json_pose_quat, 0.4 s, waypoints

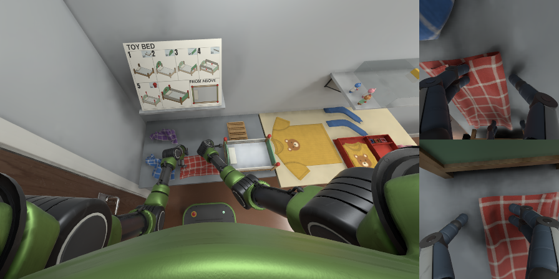R 505 -56 20, -5 -26 -96, -100 -2 6, 72, tips 0 -47 146, 12 42 147, -12 42 147. L 475 142 18, -7 -12 -99, 97 -24 -3, 69, tips 0 44 146, 12 -42 146, -12 -42 147. Base. Camera 98 -3 1004, 47 -3 -88, -6 -100 0
{"right": {"position": [0.505, -0.056, 0.020], "rotation": [0.113, 0.711, -0.690, 0.073], "gripper": 0.072, "thumb": [0.000, -0.047, 0.146], "index": [0.012, 0.042, 0.147], "middle": [-0.012, 0.042, 0.147]}, "left": {"position": [0.475, 0.142, 0.018], "rotation": [0.029, 0.785, 0.616, -0.065], "gripper": 0.069, "thumb": [0.000, 0.044, 0.146], "index": [0.012, -0.042, 0.146], "middle": [-0.012, -0.042, 0.147]}, "base": [0.000, 0.000, 0.000]}

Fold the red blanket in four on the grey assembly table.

{"right": {"position": [0.484, -0.057, 0.018], "rotation": [0.117, 0.711, -0.689, 0.070], "gripper": 0.069, "thumb": [0.000, -0.044, 0.146], "index": [0.012, 0.043, 0.147], "middle": [-0.012, 0.043, 0.147]}, "left": {"position": [0.461, 0.142, 0.017], "gripper": 0.070, "index": [0.012, -0.044, 0.147]}}
